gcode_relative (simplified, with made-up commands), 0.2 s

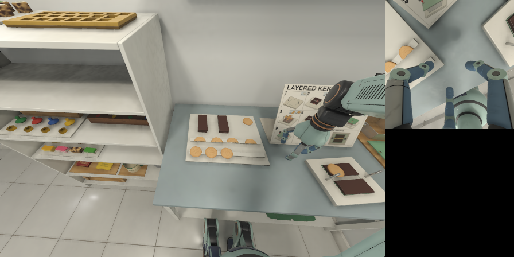R 358 -164 949, 0 -1 -100, -92 -40 0, 70, tips 0 -43 147, 37 21 147, -37 21 147. Base. Camera 59 216 1400, 64 5 -76, 8 -100 0

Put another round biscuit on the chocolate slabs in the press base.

G91 G1 X7.6 Y58.1 Z-0.6 A-0.2 B0.0 C10.0 S70.7
